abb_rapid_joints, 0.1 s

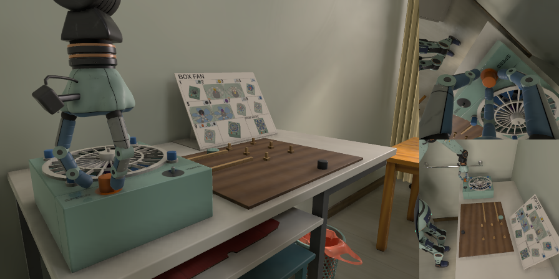R joints -45 41 91 -5 45 40, 377 394 118, -2 -1 -100, 99 14 -2, 37, tips 0 -27 147, 23 13 147, -23 14 147. Torso joints 305. Base. Camera -21 526 255, 76 -62 -22, -63 -77 -2
MoveAbsJ [-45.2,41.2,90.7,-5.0,45.3,40.4], vmax, fine, tool0;
g_MoveTo 37.5;
Set_thumb [0.0,-26.9,146.9];
Set_index [23.1,13.4,146.6];
Set_middle [-23.0,13.5,146.9];
Set_torso [305.3];
Set_base [0.0,0.0,0.0];

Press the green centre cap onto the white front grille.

MoveAbsJ [-45.1,39.2,90.3,-4.8,47.6,40.0], vmax, fine, tool0;
g_MoveTo 37.4;
Set_thumb [0.0,-26.9,147.0];
Set_index [23.1,13.3,146.5];
Set_middle [-22.9,13.4,147.0];
Set_base [0.1,0.1,0.0];
